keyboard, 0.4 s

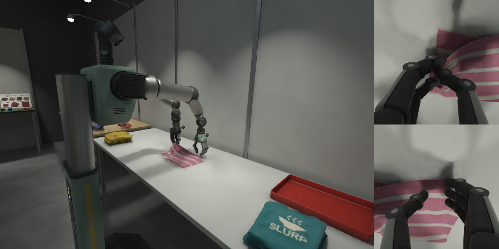R 102 493 1266, -2 100 -1, 79 1 -61, 30, tips 0 -25 145, 23 23 147, 0 23 146, -23 23 147. L -83 461 1379, 0 100 0, 67 -1 -74, 0, tips 0 3 142, 23 7 141, 0 -13 149, -23 8 141. Base. Camera 533, 0 22 98, 100 -1 0

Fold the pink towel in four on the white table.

R> d1 f4 x1
